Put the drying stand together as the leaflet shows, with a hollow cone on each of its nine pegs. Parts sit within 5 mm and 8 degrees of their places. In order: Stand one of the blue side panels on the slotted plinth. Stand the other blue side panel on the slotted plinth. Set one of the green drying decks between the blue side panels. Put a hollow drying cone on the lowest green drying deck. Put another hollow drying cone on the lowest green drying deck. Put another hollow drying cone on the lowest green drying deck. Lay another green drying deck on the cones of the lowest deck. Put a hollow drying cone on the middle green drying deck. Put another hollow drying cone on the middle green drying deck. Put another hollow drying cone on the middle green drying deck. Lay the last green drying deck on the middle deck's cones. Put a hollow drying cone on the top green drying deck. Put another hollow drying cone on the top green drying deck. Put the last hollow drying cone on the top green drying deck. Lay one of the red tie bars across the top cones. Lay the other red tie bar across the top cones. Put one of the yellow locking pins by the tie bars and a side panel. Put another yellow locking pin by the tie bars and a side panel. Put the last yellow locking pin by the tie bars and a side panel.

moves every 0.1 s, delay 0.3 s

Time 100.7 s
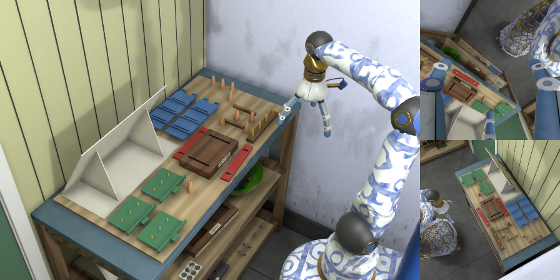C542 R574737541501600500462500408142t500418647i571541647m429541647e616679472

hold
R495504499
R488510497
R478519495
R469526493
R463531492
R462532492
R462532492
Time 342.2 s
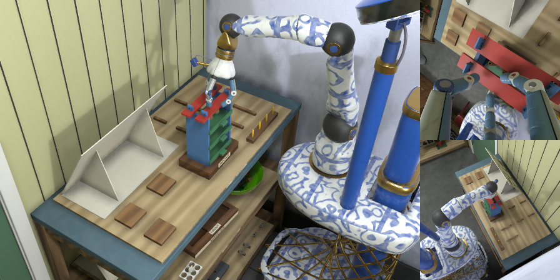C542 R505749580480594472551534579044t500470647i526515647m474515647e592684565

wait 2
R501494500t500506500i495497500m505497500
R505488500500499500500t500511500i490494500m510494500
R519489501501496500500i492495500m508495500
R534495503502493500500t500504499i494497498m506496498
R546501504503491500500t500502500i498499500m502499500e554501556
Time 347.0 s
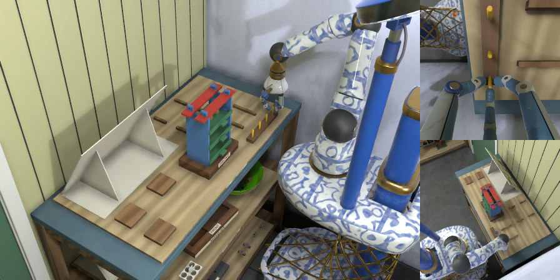C542 R565807643501600500455500589018t500483646i515508647m485509647e627699617

Re473489481
Re475491483
Re477493485
Re482496488
hold
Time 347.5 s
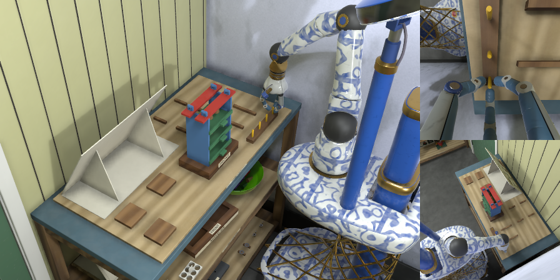C542 R565807644500600500455500589018t500483646i515508647m485509647e611690605

hold
Ri499500500m501499500
Rt500505500i495497500m505497500
hold
Rt500505500i495497500m505497500
Rt500505500i495497499m505497499
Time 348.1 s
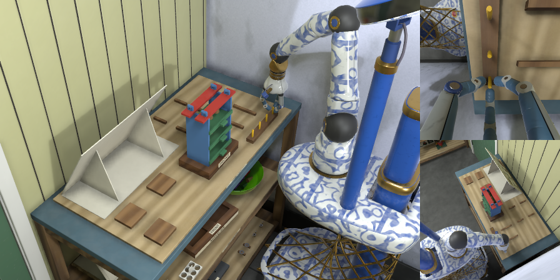C542 R565806644500600500455500589018t500483646i514508647m486508647e604688600

Rt500505500i495497499m505497499
Rt500501499i498499498m503499498
Rt500504497i494496496m507496496
Rt500507495i490494493m510494493
Rt500508495i489494493m511493493
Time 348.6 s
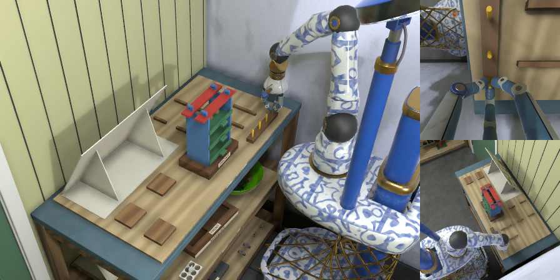C542 R565806644500600500455500589004t500490647i509505647m491505647e604688600

Rt500508496i489494494
R500497500m510494494
R500494500
R500490500
R500487500e506497493
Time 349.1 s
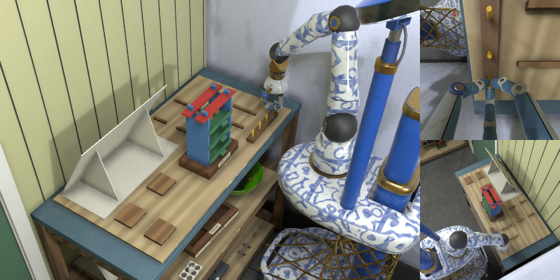C542 R565806644500600500455500589003t500490646i508505646m492504646e604688600

R495482498496500503500e511499497
R489477496490500507500e516501504
R481472493483500511500e522507517
R473469490477500515500e526513529
R469466488473500518500
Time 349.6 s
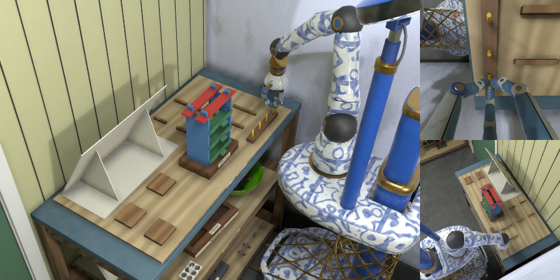C542 R564801643499600499455501589003t500490646i508505646m492504646e607687597

R467465487471499519500
R466465487471499519500
R467467487471500519500
R467467486470500519500e510531539
R467467486471500519500
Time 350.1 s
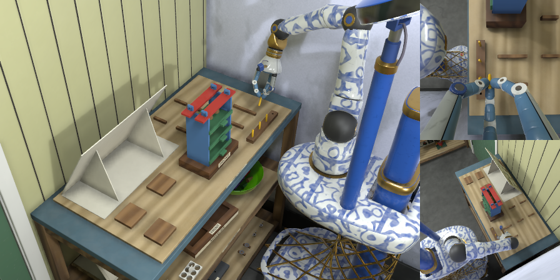C542 R550784637474589461452523584003t500490646i508505646m492504646e618693610

R465467486471500519500
R466468486471500519500
R466469486471500519500
R466470484472500518500e495537529
R472478484479500514500
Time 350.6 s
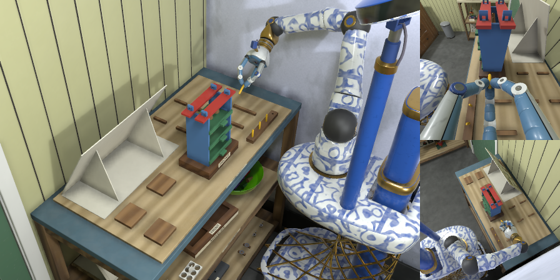C542 R532766628452548426440544567003t500490646i508505646m492504646e622708629

R479490484488501508500
R486498485495501503500
R491502488499500500500
R495502493
R498501497
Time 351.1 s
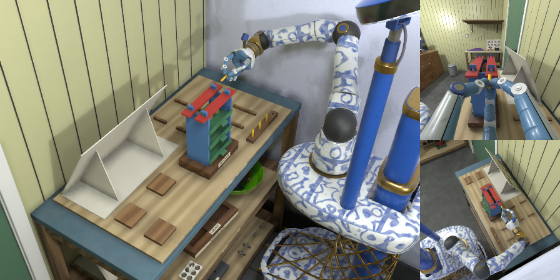C542 R516752620446504416428550548003t500490646i508505646m492504646e620723641

hold
hold
hold
R499501499501501500500
R497501497
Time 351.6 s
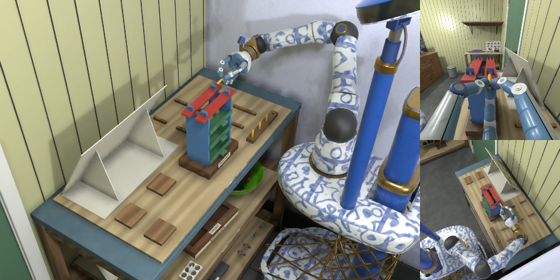C542 R514752617446503416428550548003t500490646i508505646m492504646e619723641

R496501496
R496502495501500499500
R496502494
R496501494i491493494
R496499495501500500500
R496499495501500499500
